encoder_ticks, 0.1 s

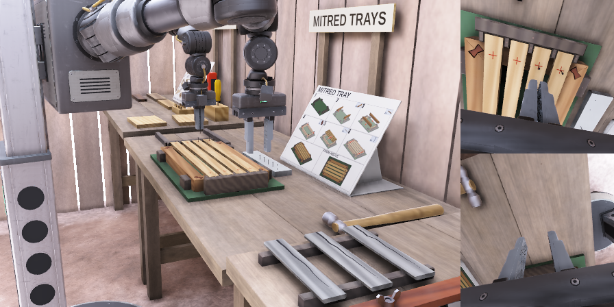R joints 125 72 -125 136 -82 6 -109, 344 -430 187, 0 0 -100, -99 16 0, 32. L joints 102 21 -115 114 -67 1 -95, 463 155 120, 1 0 -100, 99 -11 1, 3. Torso joints 710. Base. Camera -176 -1259 434, 46 85 -26, 88 -47 0
3467,2867,631,3599,1117,2115,804,32,3204,2287,741,3346,1289,2062,961,3,710,0,0,2048

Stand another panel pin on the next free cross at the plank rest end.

3467,2867,631,3598,1117,2115,803,32,3196,2333,729,3428,1288,2022,991,0,710,0,0,2048
